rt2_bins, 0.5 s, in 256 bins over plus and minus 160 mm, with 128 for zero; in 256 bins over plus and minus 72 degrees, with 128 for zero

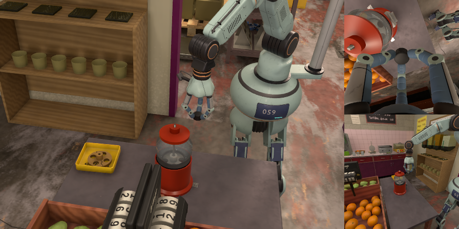R 393 -371 1035, 0 0 -100, -32 95 0, 25, tips 0 -21 145, 19 10 146, -16 9 146. Camera 1507 -501 1786, -83 3 -56, 1 100 3

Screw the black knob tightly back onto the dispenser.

0 168 74 160 128 128 147 236 128 128 128 128 128 128 128 128 128
